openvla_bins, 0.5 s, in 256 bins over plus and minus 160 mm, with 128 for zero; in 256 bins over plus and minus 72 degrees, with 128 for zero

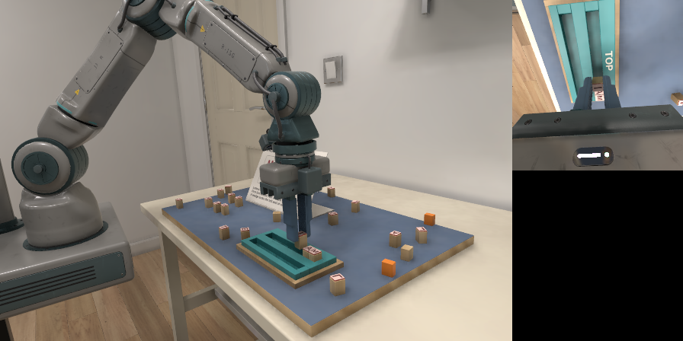R 71 102 562, 7 97 22, 84 -18 51, 16. Base. Camera 299, -7 -97 -22

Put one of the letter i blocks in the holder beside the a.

129 134 128 128 128 128 0 128 128 128
